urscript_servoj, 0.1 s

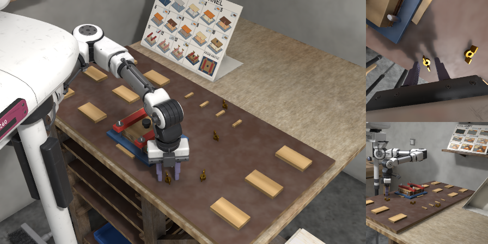R joints -11 95 98 133 -89 -81 -150, 437 -284 913, -1 1 -100, 46 -89 -1, 38. Torso joints 687. Base. Camera -378 -644 1837, 72 28 -63, 36 -93 0
servoj([-0.1896, 1.6548, 1.7060, 2.3279, -1.5528, -1.4167, -2.6156])
rq_move(167)
set_torso([0.687])
set_base([0.000, 0.000, 0.0000])

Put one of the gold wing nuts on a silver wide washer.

servoj([-0.1897, 1.6440, 1.7264, 2.3293, -1.5300, -1.4088, -2.6187])
rq_move(186)
